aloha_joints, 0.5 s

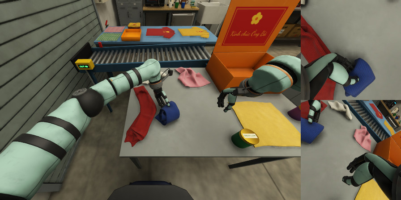R joints 122 97 -111 123 -112 71 -150, 467 -316 119, -31 0 -95, 95 0 -31, 20, tips 13 23 105, 18 56 105, 4 56 105. L joints 92 16 -63 50 135 -109 123, 529 -87 47, -70 -55 -46, -36 -28 89, 20, tips 13 -23 105, 17 -56 105, 4 -56 105. Torso joints 150. Base. Head 0 36. Camera 212 -2 475, 64 0 -77, 0 -100 0
[1.613, 0.283, -1.103, 0.873, 2.357, -1.907, 2.153, 0.25, 0.013, -0.023, 0.105, 0.017, -0.056, 0.105, 0.004, -0.056, 0.105, 2.130, 1.696, -1.937, 2.142, -1.956, 1.248, -2.611, 0.25, 0.013, 0.023, 0.105, 0.018, 0.056, 0.105, 0.004, 0.056, 0.105, 0.150, 0.000, 0.000, 0.000, 0.001, 0.621]

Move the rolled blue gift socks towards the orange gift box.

[1.671, 0.292, -1.130, 0.864, 2.315, -1.944, 2.151, 0.25, 0.013, -0.023, 0.105, 0.018, -0.057, 0.105, 0.004, -0.056, 0.105, 2.130, 1.696, -1.937, 2.142, -1.956, 1.247, -2.611, 0.25, 0.013, 0.022, 0.105, 0.018, 0.056, 0.106, 0.004, 0.056, 0.105, 0.150, 0.000, 0.000, 0.000, 0.001, 0.621]
